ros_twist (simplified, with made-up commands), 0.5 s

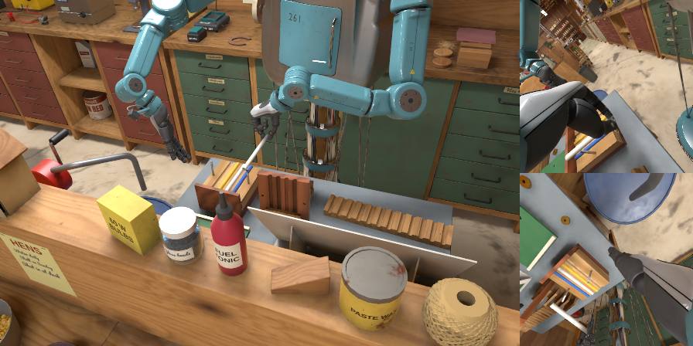R 475 -159 173, -35 89 -29, -6 -33 -94, 30, tips 55 104 74, 27 144 97, 4 153 102. L 325 -11 156, -3 -1 -100, -21 98 0, 0, tips 15 -36 124, 16 -58 125, 7 -44 63. Base. Camera 1099 591 835, -59 -49 -64, -59 80 -6

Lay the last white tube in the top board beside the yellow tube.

right_twist: {linear: {x: 0.000, y: 0.000, z: 0.000}, angular: {x: 0.00, y: 0.00, z: 0.00}}
right_gripper: {position: 0.030}
right_thumb: {thumb_x: 0.000, thumb_y: 0.000, thumb_z: 0.000}
right_index: {index_x: 0.000, index_y: 0.000, index_z: 0.000}
right_middle: {middle_x: 0.000, middle_y: 0.000, middle_z: 0.000}
left_twist: {linear: {x: 0.118, y: -0.153, z: -0.027}, angular: {x: -0.01, y: 0.02, z: 0.03}}
left_gripper: {position: 0.000}
left_thumb: {thumb_x: 0.000, thumb_y: 0.000, thumb_z: 0.000}
left_index: {index_x: 0.000, index_y: 0.000, index_z: 0.000}
left_middle: {middle_x: 0.000, middle_y: 0.000, middle_z: 0.000}
cmd_vel: {linear: {x: 0.000, y: 0.000}, angular: {z: 0.000}}
